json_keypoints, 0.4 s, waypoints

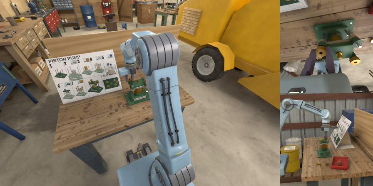R 571 -16 154, 0 0 -100, 7 -100 0, 26. Base. Camera 16 153 573, 67 -28 -69, -38 -92 0
{"arm": {"points": [571.4, -15.7, 274.0, 569.9, 7.2, 154.0, 572.9, -39.0, 154.0]}, "base": [0.0, 0.0, 0.000]}

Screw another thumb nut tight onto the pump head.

{"arm": {"points": [567.3, -15.2, 273.9, 571.7, 3.3, 153.9, 563.3, -34.1, 154.0]}, "base": [0.2, 0.0, 0.000]}
